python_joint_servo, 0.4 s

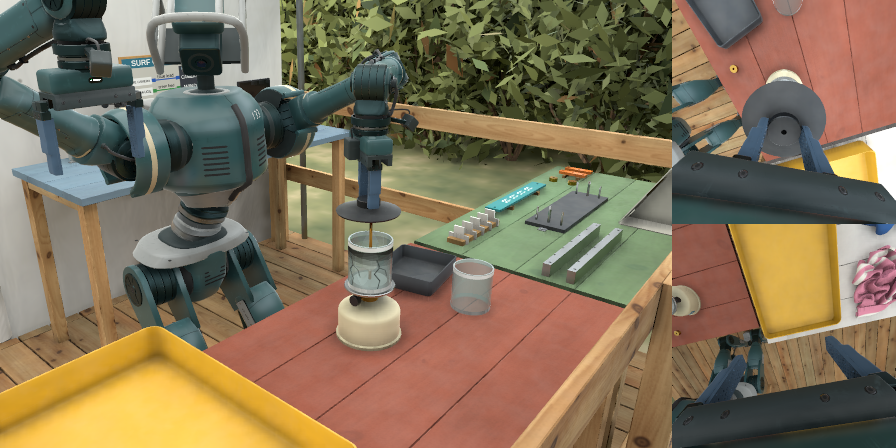R joints -4 123 30 89 -55 111 -164, 349 -425 429, 0 0 -100, 0 -100 0, 110. L joints 117 10 -101 73 117 -92 117, 489 8 290, 0 -1 -100, 83 -55 1, 43. Torso joints 369. Base. Camera 1115 -795 632, -62 70 -36, 75 66 0
right.servo_j([-0.071, 2.141, 0.517, 1.557, -0.961, 1.940, -2.865])
right.gripper.move(0.110)
left.servo_j([2.035, 0.174, -1.765, 1.276, 2.041, -1.598, 2.050])
left.gripper.move(0.043)
torso.move(0.369)
base.move(0.000, 0.000, 0.000)

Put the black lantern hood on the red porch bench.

left.servo_j([2.041, 0.048, -1.719, 1.281, 2.057, -1.585, 2.172])
left.gripper.move(0.036)
